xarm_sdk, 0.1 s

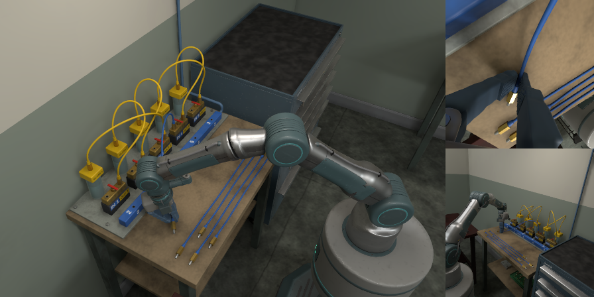R 616 258 13, -11 -20 -97, -75 -63 21, 7. Base. Camera 175 866 1051, 30 -65 -70, -90 -44 3
arm.set_servo_cartesian([616.4, 257.7, 12.8, 167.7, -4.4, -48.8])
arm.set_gripper_position(64)
base.move(0.0, 0.0, 0.0)

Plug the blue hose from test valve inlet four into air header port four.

arm.set_servo_cartesian([617.1, 257.5, 19.9, 167.7, -4.5, -48.8])
arm.set_gripper_position(0)
base.move(0.0, 0.1, 0.0)
